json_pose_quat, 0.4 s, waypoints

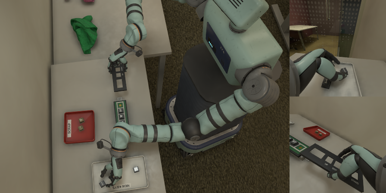R 492 -146 81, 9 37 -92, 97 -25 0, 33, tips 12 9 104, 13 71 105, 5 38 53. L 706 272 39, 73 13 -67, 17 -99 -1, 18, tips 13 -17 104, 13 -60 105, 5 -37 62. Camera 627 492 1239, -15 -38 -91, -92 39 0
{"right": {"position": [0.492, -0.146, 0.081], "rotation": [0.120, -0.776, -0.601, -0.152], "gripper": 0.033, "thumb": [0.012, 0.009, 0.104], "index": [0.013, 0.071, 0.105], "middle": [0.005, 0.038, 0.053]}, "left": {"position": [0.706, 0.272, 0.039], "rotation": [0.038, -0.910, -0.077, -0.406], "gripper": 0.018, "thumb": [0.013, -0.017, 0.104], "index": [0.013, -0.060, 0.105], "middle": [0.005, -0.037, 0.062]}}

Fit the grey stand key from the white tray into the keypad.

{"right": {"rotation": [0.119, -0.778, -0.597, -0.154], "gripper": 0.017, "thumb": [0.014, 0.036, 0.100], "index": [0.015, 0.044, 0.101], "middle": [0.005, 0.038, 0.054]}, "left": {"position": [0.721, 0.274, 0.018], "rotation": [0.037, -0.910, -0.077, -0.406], "gripper": 0.019, "thumb": [0.013, -0.018, 0.105], "index": [0.013, -0.061, 0.106], "middle": [0.006, -0.037, 0.062]}}
